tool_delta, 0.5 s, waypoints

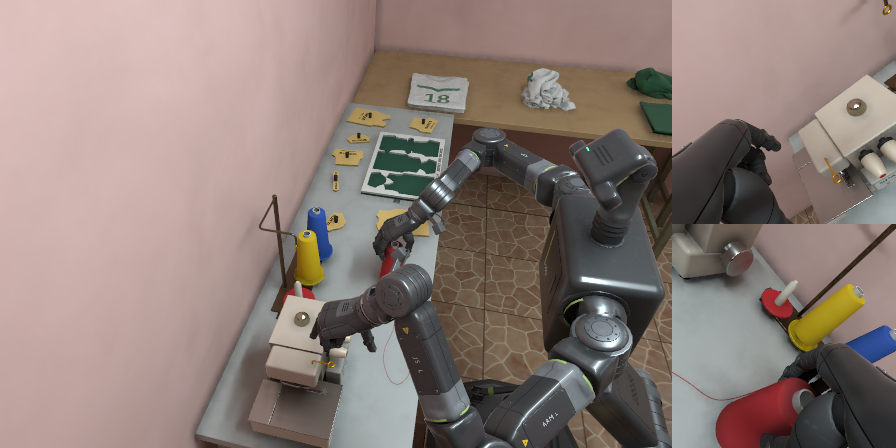R 162 1001 981, 0 100 0, -99 0 -11, 48, tips 15 17 124, 21 79 125, 4 80 125, -12 73 122, -27 76 109. L 6 782 539, 0 100 0, 97 0 -25, 69, tips 15 11 123, 15 -103 125, 6 -43 74, -10 -40 66, -21 -39 59. Base. Camera 1127, 0 67 74, 100 1 0

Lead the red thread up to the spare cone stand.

R498508364487499502485t503538488i499475494m501483496r500497500l500497500 L519504514504497510473t500485501i500526501m500500500r500500499l500500500 B500500500
